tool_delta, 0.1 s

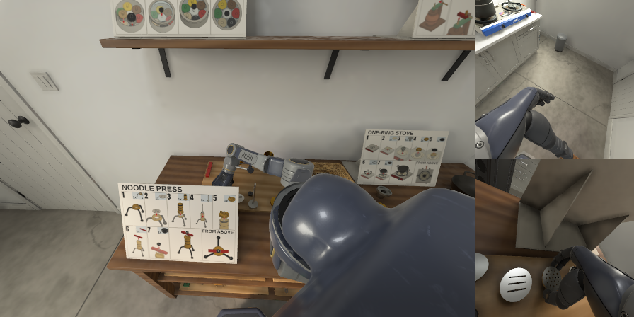R -64 649 474, 0 100 0, -59 0 -81, 45, tips 15 16 124, 24 76 125, 6 77 125, -10 40 63, -21 39 57. L -557 252 -189, -19 70 69, 70 -40 59, 96, tips 15 12 123, 21 -106 124, 4 -106 125, -13 -107 122, -28 -104 102. Base. Head -47 40. Camera 685, 0 65 76, 100 0 0

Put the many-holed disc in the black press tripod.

R499499499500500502485t500505499i500496499m500498499r500500498l501501499 L500500500500500500500 B500500500 E500500
